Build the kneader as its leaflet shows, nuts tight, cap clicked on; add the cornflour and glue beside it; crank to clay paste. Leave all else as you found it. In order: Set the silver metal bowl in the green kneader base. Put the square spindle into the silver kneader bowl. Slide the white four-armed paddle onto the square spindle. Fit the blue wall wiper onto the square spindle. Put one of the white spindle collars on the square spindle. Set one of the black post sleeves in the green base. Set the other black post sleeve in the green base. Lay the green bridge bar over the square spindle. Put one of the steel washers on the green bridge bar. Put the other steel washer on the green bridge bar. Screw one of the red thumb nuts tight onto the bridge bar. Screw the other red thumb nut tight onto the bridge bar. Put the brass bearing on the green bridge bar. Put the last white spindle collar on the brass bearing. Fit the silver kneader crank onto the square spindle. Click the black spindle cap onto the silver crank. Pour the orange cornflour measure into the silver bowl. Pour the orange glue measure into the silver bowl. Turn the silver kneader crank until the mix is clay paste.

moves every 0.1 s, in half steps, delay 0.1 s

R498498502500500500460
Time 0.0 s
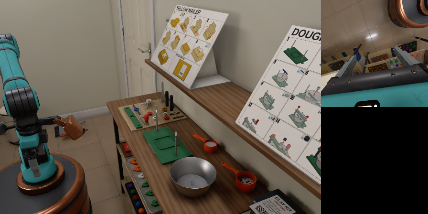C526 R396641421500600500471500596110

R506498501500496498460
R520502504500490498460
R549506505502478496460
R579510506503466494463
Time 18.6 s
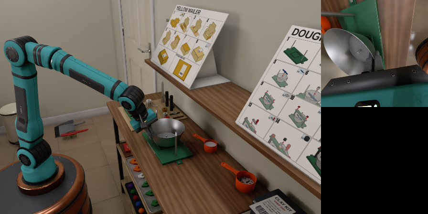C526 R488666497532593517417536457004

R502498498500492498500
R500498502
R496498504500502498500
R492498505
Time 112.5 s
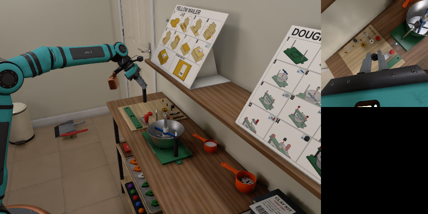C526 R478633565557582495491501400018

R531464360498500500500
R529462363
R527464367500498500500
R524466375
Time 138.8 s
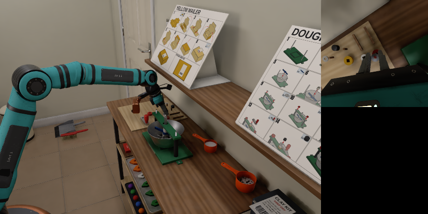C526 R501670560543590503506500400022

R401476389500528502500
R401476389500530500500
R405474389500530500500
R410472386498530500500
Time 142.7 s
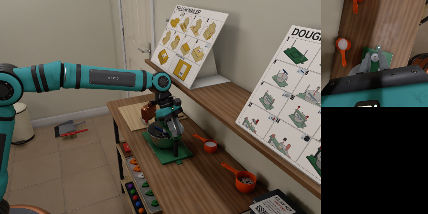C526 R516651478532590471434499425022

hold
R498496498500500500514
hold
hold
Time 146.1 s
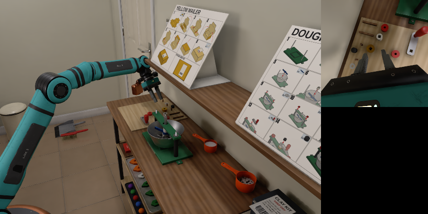C526 R496665596541584465439497421039

R550534618508496499500
R539528595
R529518570506498499500
R516508539
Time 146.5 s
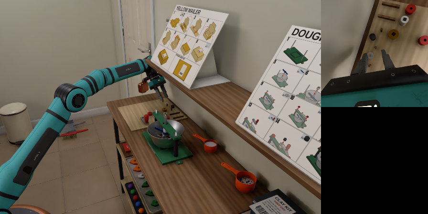C526 R503671614541585468440500420039

hold
hold
hold
hold
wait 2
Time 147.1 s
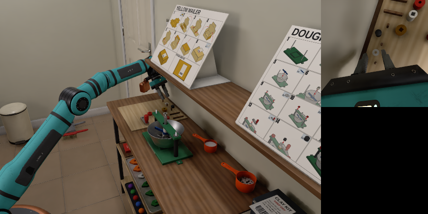C526 R504671616542586469440500420039

R500506496
R500514496
R500522496
R498522496
R498516496
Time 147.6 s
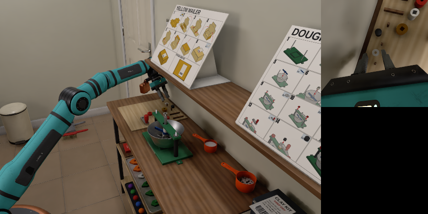C526 R504674616542586470440501420039

R498506496
hold
hold
hold
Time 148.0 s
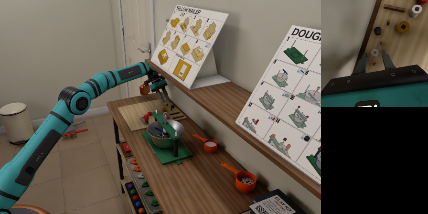C526 R504676615542586469440501420039

hold
R500498496
R503500494
R505502491
R509502491
R509502491
R509502489
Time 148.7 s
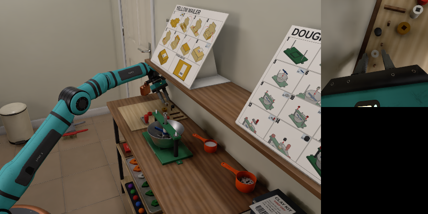C526 R505677615542586470440501420039

R507504489
R505504491
R503506494
R502504496
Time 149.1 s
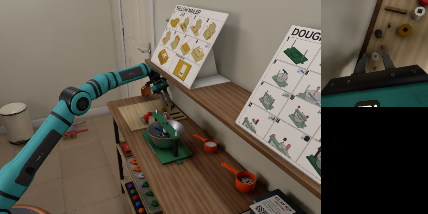C526 R506678614542586470440500420039

R500504496
hold
R498500498
R498500498500500502479
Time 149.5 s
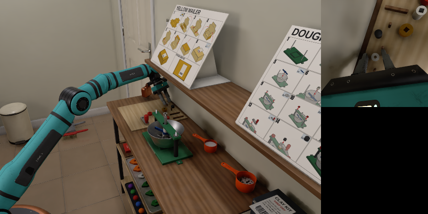C526 R507679613542586469440500420039

hold
R500496498500500500500
hold
hold
hold
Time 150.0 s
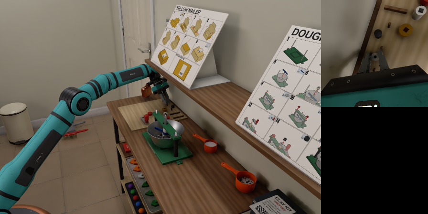C526 R507679613541586469440500420022

R498496496500500500506
hold
R498490496
R498476496
R491464487
R477458468
R458456444
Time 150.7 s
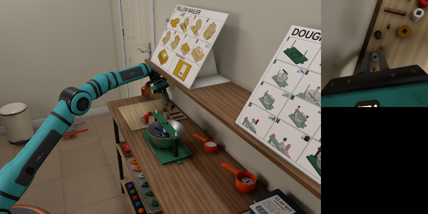C526 R506676613541586469440500420022

R440452417
R426448399502500500500
R419446387
R418444383
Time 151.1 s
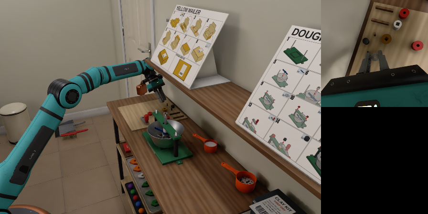C526 R497669599542585469440501420022

R424444381
R436440378
R450436376
R467438385
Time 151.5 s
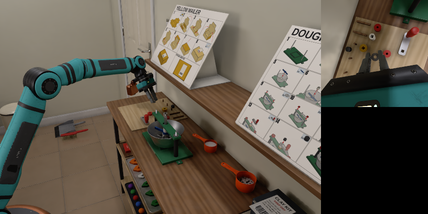C526 R485660580542586470441501420022

R480446403
R493458426
R497470452
R502476458
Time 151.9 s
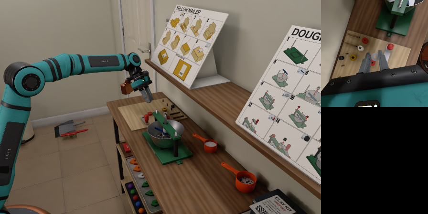C526 R483652564542586470441501420022

R505472445
R512464418
R522460391
R530464374
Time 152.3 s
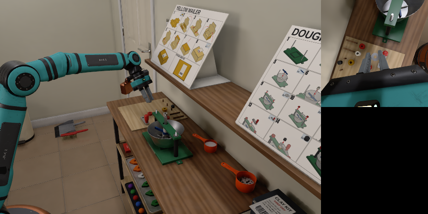C526 R484647555542586470440501420022

R542476371
R541488383
R535496408
R524500439
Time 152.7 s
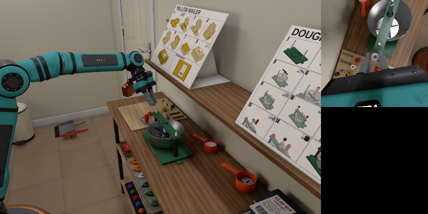C526 R491644535541586470440501420022

R513498467
hold
hold
hold
